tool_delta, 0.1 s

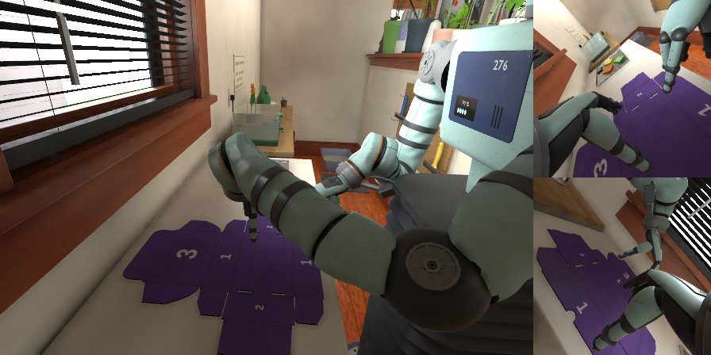R 110 337 535, -20 98 -4, -96 -20 -18, 60, tips 13 -11 103, 13 88 104, 5 37 63. L -23 327 512, 9 100 1, 10 0 -100, 81, tips 13 10 103, 18 -89 104, 3 -90 105. Base. Camera 424, 1 40 92, 100 -2 0

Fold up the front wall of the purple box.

R501499502500500500499t500500500i500500500m500500500 L500499502500500500500t500500500m500501500 B500500500
